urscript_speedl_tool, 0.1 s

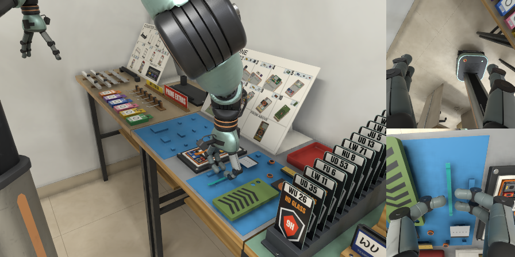R 81 478 643, 0 100 0, -56 0 83, 13, tips 0 -16 129, 12 14 130, -12 14 130. L -586 255 1110, 0 100 0, 96 0 -29, 126, tips 0 75 145, 12 -74 147, -12 -74 147. Base. Camera 1283, 0 46 89, 100 0 0

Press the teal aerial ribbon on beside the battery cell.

speedl(in_tool([0.000, 0.000, 0.000, 0.00, 0.00, 0.00]), a=5) # right
rq_move(232) # right
set_thumb([0.000, 0.005, 0.010]) # right
set_index([0.000, -0.010, 0.003]) # right
set_middle([0.000, -0.004, 0.010]) # right
speedl(in_tool([0.000, 0.000, 0.000, 0.00, 0.00, 0.00]), a=5) # left
rq_move(0) # left
set_thumb([0.000, 0.000, 0.000]) # left
set_index([0.000, 0.000, 0.000]) # left
set_middle([0.000, 0.000, 0.000]) # left
set_base([0.000, 0.000, 0.00])
